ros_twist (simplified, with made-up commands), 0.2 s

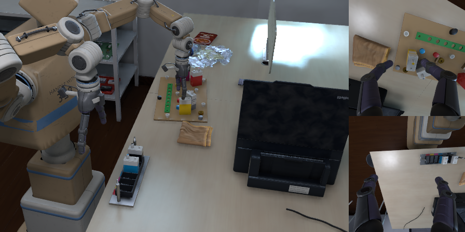R 281 -246 385, 0 0 -100, 0 100 0, 126, tips 0 -74 146, 0 74 147. L 358 481 133, 0 -1 -100, -49 87 -1, 63, tips 0 40 146, 0 -40 147. Base. Camera 741 -1147 1094, -20 81 -55, 97 26 2

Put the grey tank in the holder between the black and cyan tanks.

right_twist: {linear: {x: 0.000, y: 0.000, z: 0.000}, angular: {x: 0.00, y: 0.00, z: 0.00}}
right_gripper: {position: 0.126}
right_thumb: {thumb_x: 0.000, thumb_y: 0.000, thumb_z: 0.000}
right_index: {index_x: 0.000, index_y: 0.000, index_z: 0.000}
left_twist: {linear: {x: 0.035, y: 0.231, z: -0.004}, angular: {x: -0.01, y: 0.01, z: 0.87}}
left_gripper: {position: 0.064}
left_thumb: {thumb_x: 0.000, thumb_y: 0.000, thumb_z: 0.000}
left_index: {index_x: 0.000, index_y: 0.000, index_z: 0.000}
cmd_vel: {linear: {x: 0.000, y: 0.000}, angular: {z: 0.00}}
